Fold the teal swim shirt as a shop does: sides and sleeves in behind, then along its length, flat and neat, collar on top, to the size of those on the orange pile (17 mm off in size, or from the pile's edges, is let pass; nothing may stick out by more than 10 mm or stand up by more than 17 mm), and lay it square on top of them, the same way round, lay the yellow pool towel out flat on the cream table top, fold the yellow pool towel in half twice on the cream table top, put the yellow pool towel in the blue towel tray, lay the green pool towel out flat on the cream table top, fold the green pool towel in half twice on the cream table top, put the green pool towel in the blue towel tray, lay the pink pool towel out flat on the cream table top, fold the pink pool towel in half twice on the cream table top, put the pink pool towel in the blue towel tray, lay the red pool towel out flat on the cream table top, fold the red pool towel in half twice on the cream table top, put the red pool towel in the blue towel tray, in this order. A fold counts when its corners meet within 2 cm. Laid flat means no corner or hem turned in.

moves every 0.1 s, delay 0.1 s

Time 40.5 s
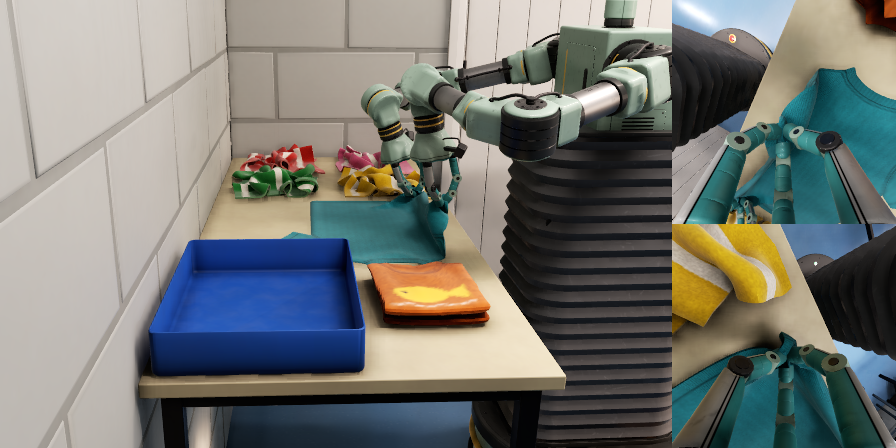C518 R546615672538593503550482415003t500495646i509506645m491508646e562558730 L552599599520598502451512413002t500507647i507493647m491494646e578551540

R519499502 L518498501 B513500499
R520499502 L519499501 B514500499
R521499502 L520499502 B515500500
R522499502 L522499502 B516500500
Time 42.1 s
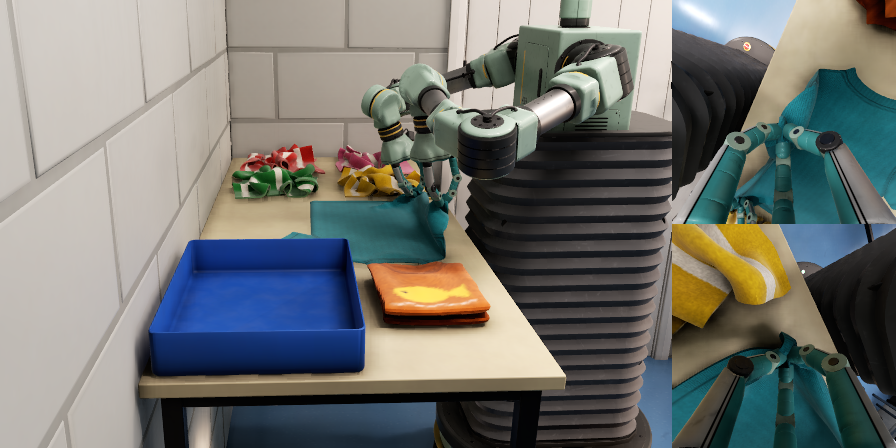C518 R546615672538593503550482415003t500495646i509506645m491508646e544566738 L552599599521598502451512413003t500507647i507493647m491494646e560557533

R512499501 L511499501 B507500499
R510499501 L510499501 B506500500
R508498501 L508498501
B502500500
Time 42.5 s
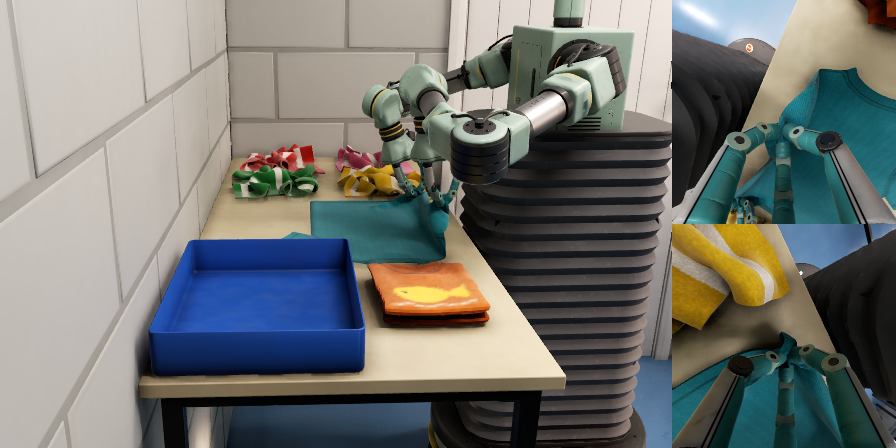C518 R547615673538593503550482415003t500495646i509506645m491508646e542568739 L552599599521598502451512413003t500507647i507493647m491494646e557559533

hold
hold
hold
hold
hold
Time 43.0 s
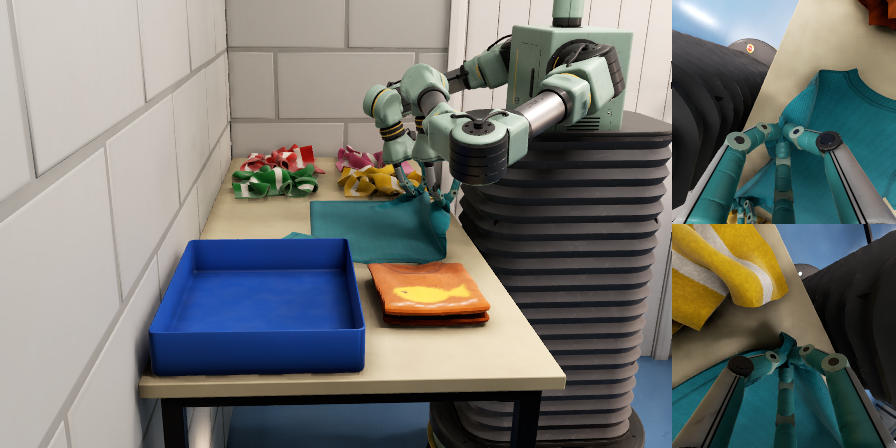C518 R547615673538592503550482415003t500495646i509506645m491508646e541568739 L553599599521598502451512413003t500507647i507493647m491494646e556559533

hold
R499499500500500499500 L498499500500500499500
R498499500500500498500 L495499500500500498500
R497498500500500496500 L492499500500500497500
R496498500501500495500 L490499500500500496500
R495498500501500494500 L488500500501500495500
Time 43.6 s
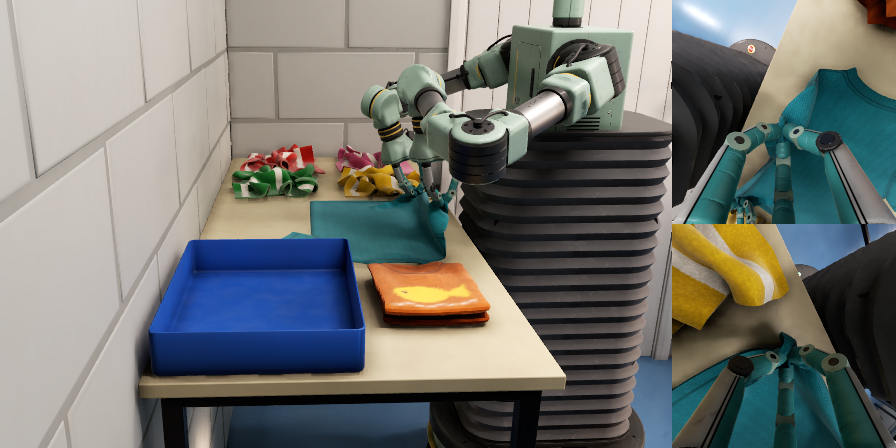C518 R546615673540592503549481415003t500495646i509506645m491508646e541568738 L551599599523597502452513413003t500507647i507493647m491494646e556559533

R494499500501500493500 L486501500501500494500
R493499500501500492500 L484502499501500494500
R492499500501500492500 L483502499501500493500
R492499500501500491500 L482503500501500493500
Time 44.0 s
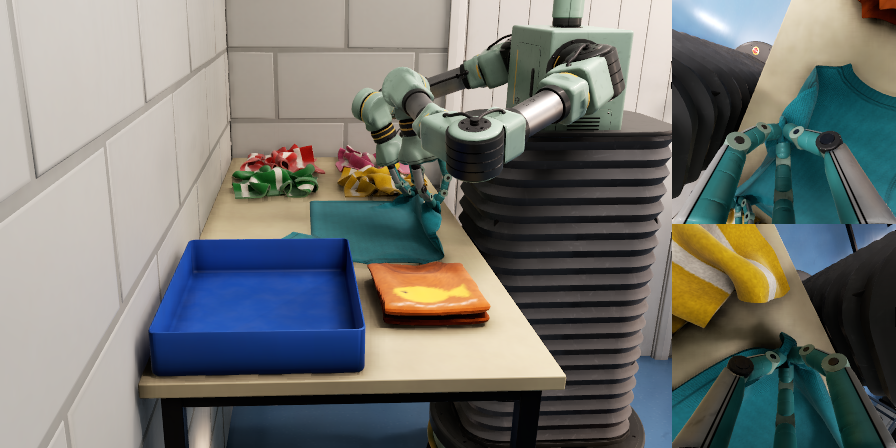C518 R545615673547588504548478415003t500495646i509506645m491508646e540567737 L547599599529596503452517414003t500507647i507493647m491494646e555558534

R492499500501500491500 L481504500500500492500
R492499500501500491500 L481504500500500492500
R492499499501500491500 L480505499500500491500
R492499500501500491500 L480506499501500491500
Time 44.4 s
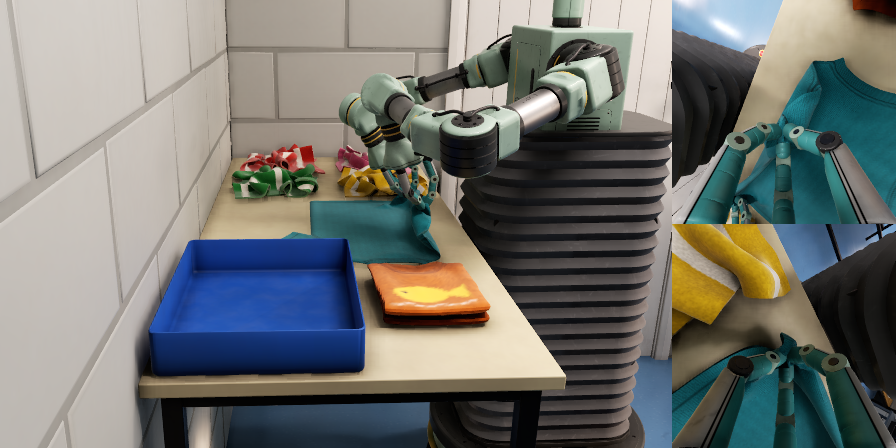C518 R542615672555583505546475415003t500495646i509506645m491508646e538566734 L541601599537593503454521414003t500507647i507493647m491494646e552557536

R493499500501500490500 L479506499501500491500
R493500500501500490500 L480507499501500491500
R494500500500500491500 L480508500501500491500
R494500500500500491500 L481509500501500491500
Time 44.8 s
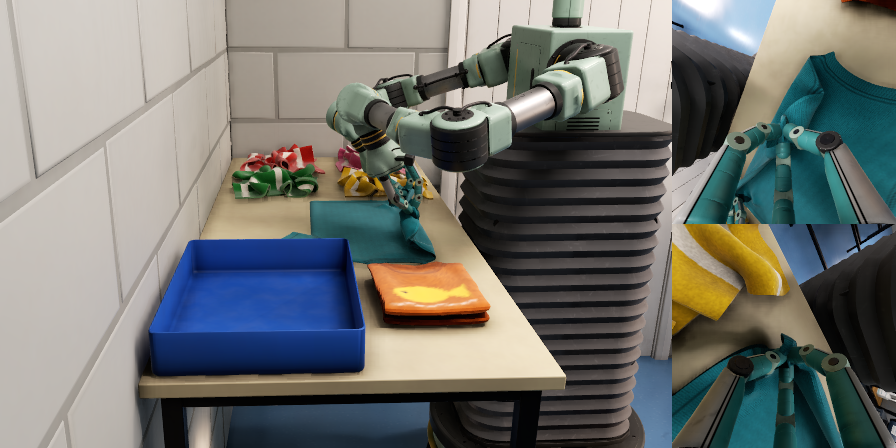C518 R540615672564577505543471414003t500495646i509506645m491508646e536564731 L535603599546588504457527414003t500507647i507493647m491494646e549555540

R495500500501500491500 L481510499501500491500
R495501500501500492500 L481511499501500491500
R495502500501500492500 L482512499501500491500
R495502500501500492500 L483513499500500492500
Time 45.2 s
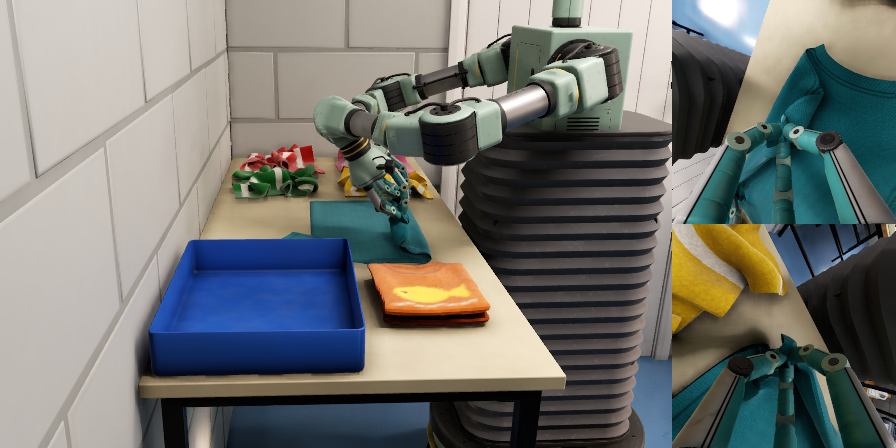C518 R538615672571570506539467414003t500495646i509506645m491508646e534563727 L528606599556583505460532414003t500507647i507493647m491494646e545554546

R495502500501500493500 L484513500500500492500
R496501501501500493500 L486513500500500493500
R498502501500500494500 L487513500501500493500
R498501501500500495500 L489512500501500494500
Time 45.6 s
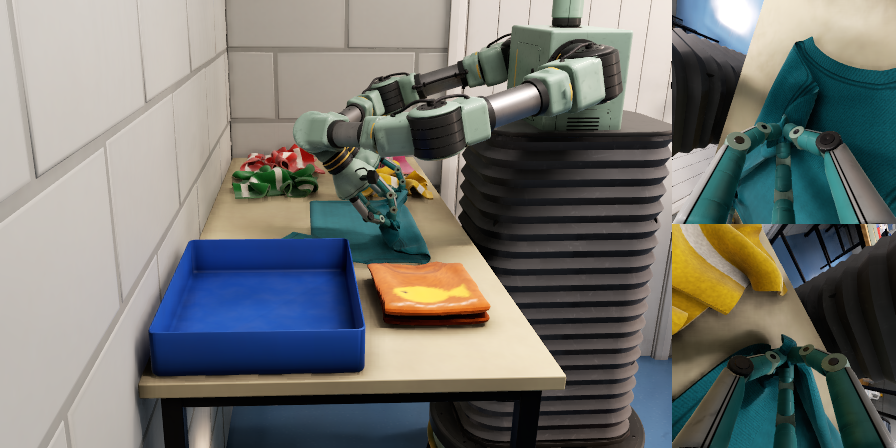C518 R536616672577564506536465414003t500495646i509506645m491508646e533562723 L523611598563577505463536415003t500507647i507493647m491494646e541554553

R499501501500500495500 L490511499500500494500
R499501500 L491509499500500495500
R499501500501499497500 L493507499
R500500500 L496504500500500498500
